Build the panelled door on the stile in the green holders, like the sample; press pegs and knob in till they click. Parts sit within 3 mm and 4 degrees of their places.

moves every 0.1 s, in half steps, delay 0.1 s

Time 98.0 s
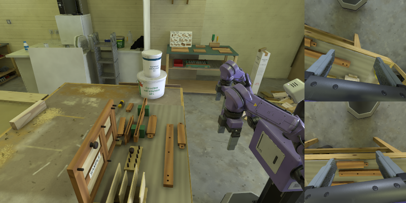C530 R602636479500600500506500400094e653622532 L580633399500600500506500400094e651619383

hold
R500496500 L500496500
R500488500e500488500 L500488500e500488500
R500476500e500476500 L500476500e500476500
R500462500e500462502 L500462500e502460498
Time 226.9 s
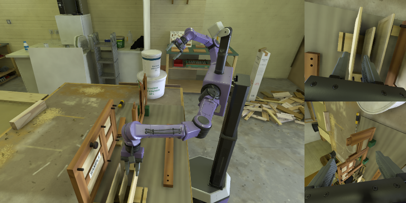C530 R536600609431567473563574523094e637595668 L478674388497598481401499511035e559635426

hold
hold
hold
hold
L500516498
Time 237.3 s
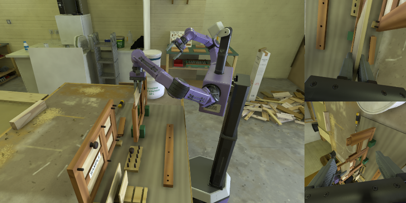C530 R536600609431567473563574523094e637595668 L478632507498598481400500510017e533600457

L500588500
L500590500
L502590500
L502590500
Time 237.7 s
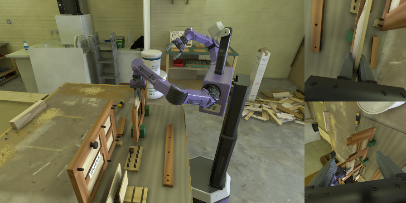C530 R536600609431567473563574523094e637595668 L478647507498598480400500510017e532607454

L502590500
L500590500
L500590500
L500586500
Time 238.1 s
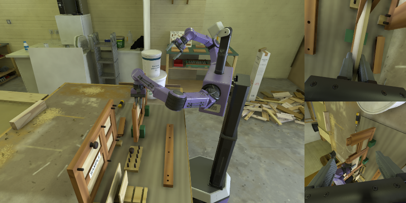C530 R536600609431567473563574523094e637595668 L478662507498598480400500510017e530614452

L502572500
L502556500
L502540500
L500530500
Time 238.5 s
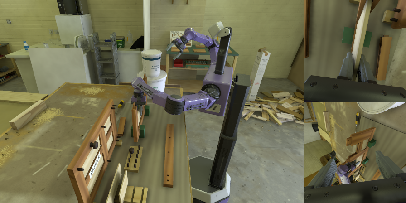C530 R535600609431567473563574523094e637595668 L478676507498598481400500510017e530619451

L500518500
hold
hold
hold
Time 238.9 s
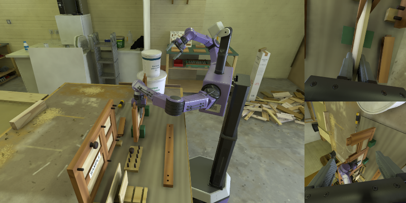C530 R536600609431567473563574523094e637595668 L478679507498598481400499510017e529621451

hold
L498500500
hold
hold
hold
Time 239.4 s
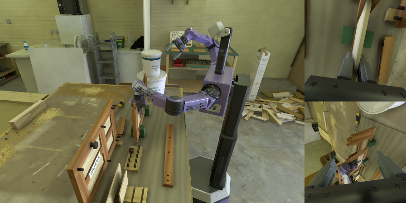C530 R536600609431567473563574523094e637595668 L478679507498598481400500510017e529621451

L500500500
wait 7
L500500500500500500514
hold
hold
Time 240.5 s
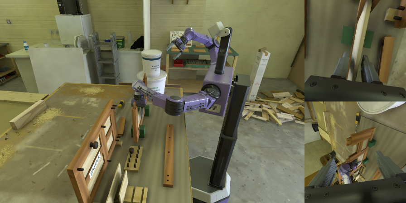C530 R536600609431567473563574523094e637595668 L478679507498598481400500510031e529620451

hold
L500498500
L502486502
L503470507
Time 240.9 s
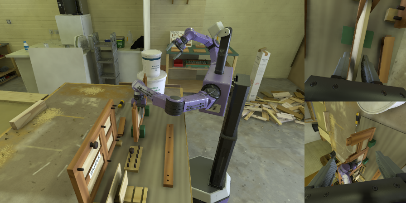C530 R536600609431567473563574523094e637595668 L478679507498598481400500510031e529620451

L502452511
L504440513
L501432514
L497432514500500500527
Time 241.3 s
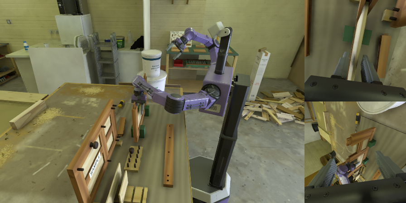C530 R536600609431567473563574523094e637595668 L478671508498598481400500510031e529618452

L469444513498500498500
L435464512
L409496522501498496500
L396526536507494497500
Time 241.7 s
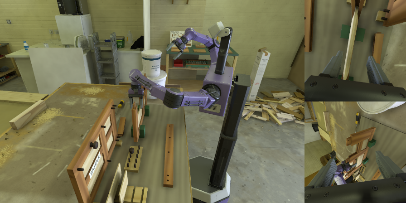C530 R536600608431567473563574523094e637595668 L472662511499598480400501510058e528613457

L400556547514488499500
L409576552522484502500
L420588548526484505500
L425590541524484504500
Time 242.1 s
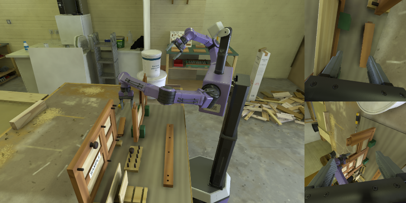C530 R535600609431567473563574523094e637595668 L455671518502599488400502503058e520616470

L435576531520488504500
L447556523514490503500
L467534512
hold
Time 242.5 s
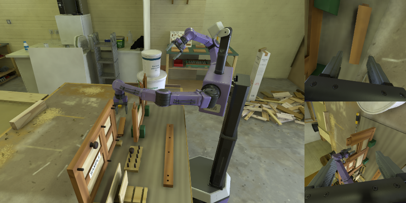C530 R535600609431567473563574523094e637595668 L445683524501600499400501496058e516625480

L496506501
L500500500502500502500
L500500500
hold
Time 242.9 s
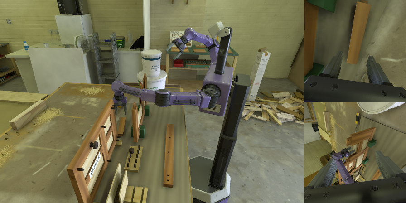C530 R536600608431567473563574523094e637595668 L444684524500600500400500495058e516626481

hold
hold
L500516500
L500536500
L502562500
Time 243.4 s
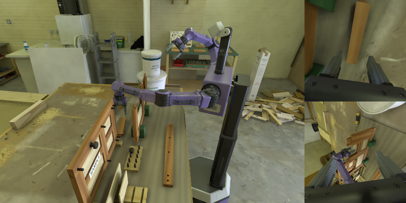C530 R536600609431567473563574523094e637595668 L444685524500600500400500495058e516626481

L502576500
L500582500
L500576500
L500560500
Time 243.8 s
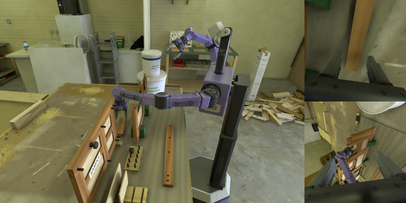C530 R536600609431567473563574523094e637595668 L444696524500600500400500495058e516632481

L502544500
L500526498500500500500
hold
L500504500
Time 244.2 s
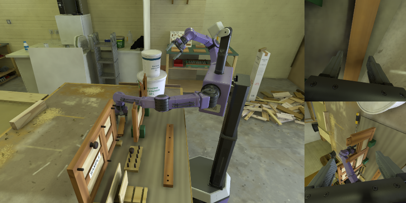C530 R536600609431567473563574523094e637595668 L444705524500600500400500495058e516636482

L500500500500500500460
L500500500500500500460
L500500500500500500460
L500500500500500500490
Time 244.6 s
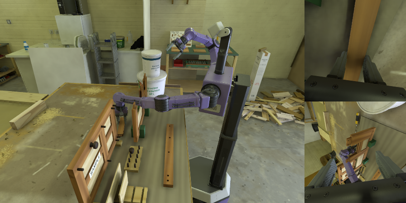C530 R536600609431567473563574523094e637595668 L444706524500600500400500496039e515636483

L502500500500500500490
L502500500500500500490
hold
L500500500
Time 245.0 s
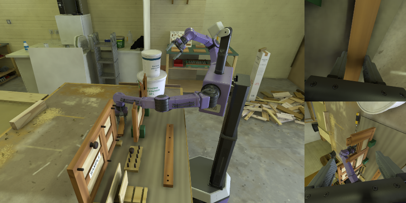C530 R536600609431567473563574523094e637595668 L444706524500600500400500496040e516636482

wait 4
L500478500
L500456500500502500500
L499432504498514502500
L501420508497526504500
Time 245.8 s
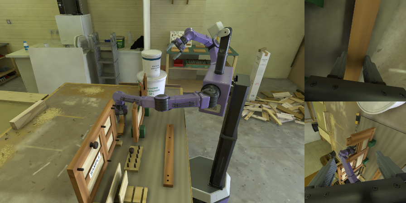C530 R535600609431567473563574523094e637595668 L444702524500600500400500496040e516635482

L501416516495538505500
L500416520493542507500
L500420522489546506500
L500424522487546506500
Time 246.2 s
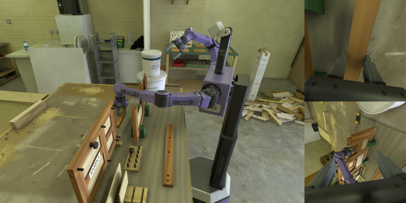C530 R536600609431567473563574523094e637595668 L444688527496600498402497518040e516628482

L502428523487546506500
L502430523486544508500
L502430521486544510500
L502430521486544512500
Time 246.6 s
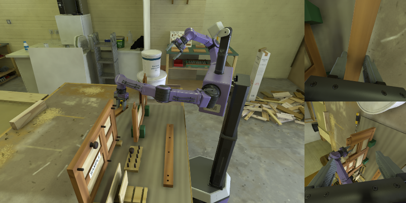C530 R536600609431567473563574523094e637595668 L444676530491599491410495544040e516621485

L503432519483544513500
L503434519483542513500
L505434517483542515500
L505434517483542515500
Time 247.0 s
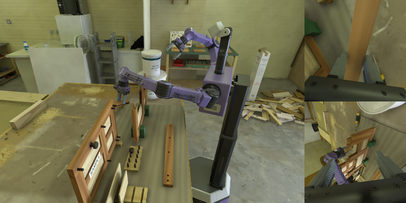C530 R536600609431567473563574523094e637595668 L444666533482597486423494563040e517614486

L505436517485542518500
L505436517485540518500
L507436518484540519500
L507436516482540521500
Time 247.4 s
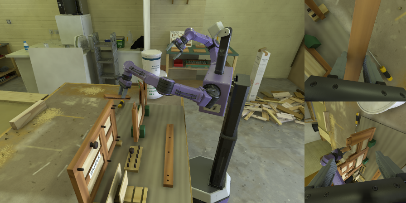C530 R536600609431567473563574523094e637595668 L445653537467593483444495582040e520608484

L507438516482540521500
L507438516482538521500
L510440514484538521500e513480476
L510440514484538523500
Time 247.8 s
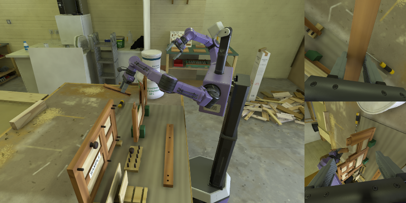C530 R536600609431567473563574523094e637595668 L446643539452586483465498594040e522603482

L512440514484538523500
L512442514482538523500
L514442513481538525500
L514444513481536525500
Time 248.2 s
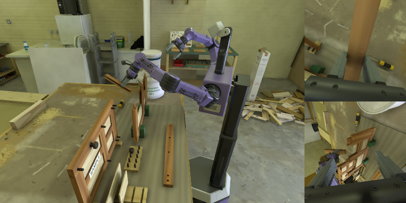C530 R536600609431567473563574523094e637595668 L448633542437577488487505599040e525599477

L516444513481536525500
L516444513481536525500
L518444513481536525500
L520444512481536525500
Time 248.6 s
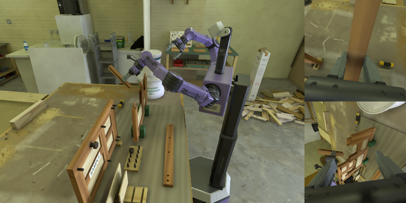C530 R536600609431567473563574523094e637595668 L450624544425566495507516598040e528596472

L522446512481534525500
L522446512481534527500
L522448512479534527500
L523448510479534527500
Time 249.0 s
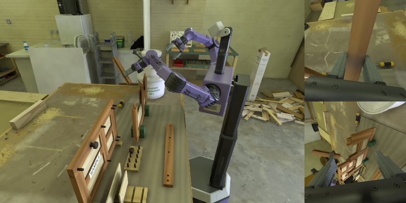C530 R536600609431567473563574523094e637595668 L454614546416553504523529593040e531595467

L526450511477534526500
L527450509477532526500
L529450509477532526500
L531452510477530526500
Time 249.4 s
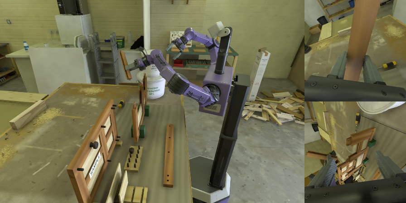C530 R536600609431567473563574523094e637595668 L458606548410541515535546582040e534595461

L531452510475530528500
L533454510475528528500
L535454508473528528500
L537456509473526528500
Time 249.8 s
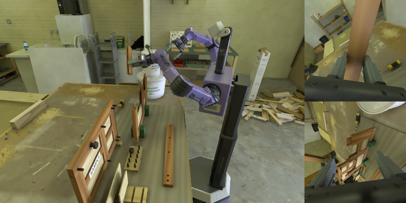C530 R536600609431567473563574523094e637595668 L464598550408530526539563567040e537595456

L537456507470526529500
L539456507470524529500
L539458507470522529500
L541458508468520529500
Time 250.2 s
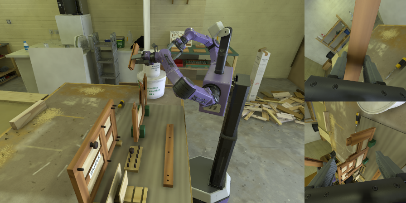C530 R536600609431567473563574523094e637595668 L470591551409520535536580549040e540596452

L541458508468518531500
L543456508468518531500
L543454508468516531500
L545454508468514531500e510502492
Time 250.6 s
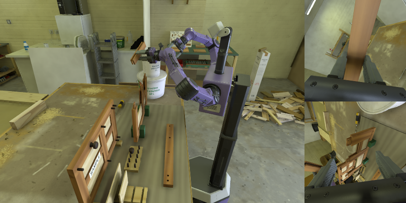C530 R536600609431567473563574523094e637595668 L477584552410511542525593528040e543595449

L543450508470510531500e503504494
L539450509472508529500e502502498
L531456510479506525500e502498500
L523466508485504518500e500498502
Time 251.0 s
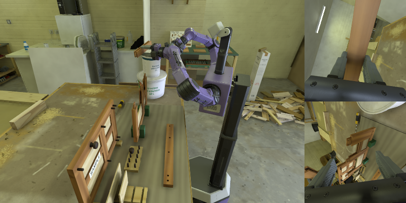C530 R536600609431567473563574523094e637595668 L484576554412503547509599510040e544595448

L513478504492502511500
hold
hold
hold
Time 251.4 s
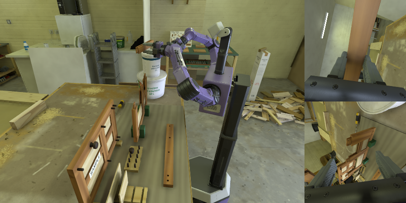C530 R536600609431567473563574523094e637595668 L486572554412500548503600505040e544595448

B500500501
B500500509
B500500523
B500500540
R497500493 L499500494 B500500554
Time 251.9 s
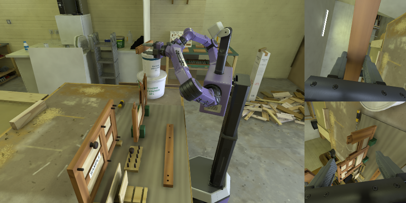C530 R533600605433567469562574525094e634595668 L486572549410500544503600505040e547595446

B500500564
L499498494 B500500569
B500500569
B500500565
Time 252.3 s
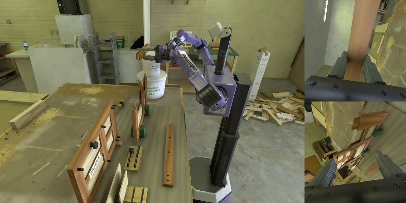C530 R522600585440567457556574537094e611595667 L487572520403500526502600505040e566595433

B500500557
B500500545
B500500530
R501500504 L501500504 B500500513
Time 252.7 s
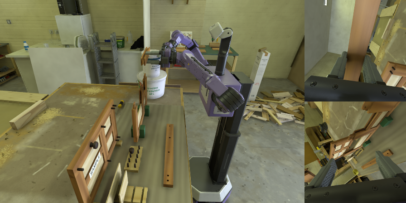C530 R517600567447567448550574546094e589595662 L493572498401500510501600505040e586595424

L501500506
hold
hold
hold
